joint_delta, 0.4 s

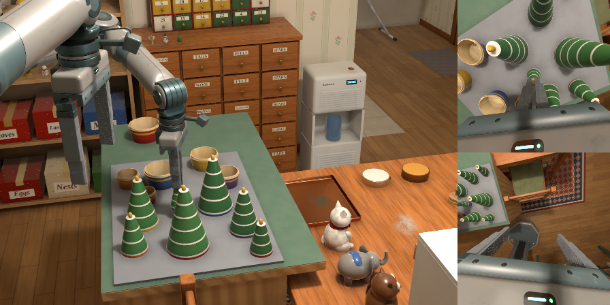R joints 118 30 -88 106 -62 99 -102, 513 -111 478, 0 0 -100, 0 -100 0, 128. L joints 87 67 -104 113 82 -75 47, 516 412 117, 0 0 -100, 0 -100 0, 8. Torso joints 833. Base. Camera 874 -953 947, -14 87 -47, 99 14 -3

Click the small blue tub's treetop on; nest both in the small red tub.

R501500500502500500501500 L552592515584529440483492 B500500500
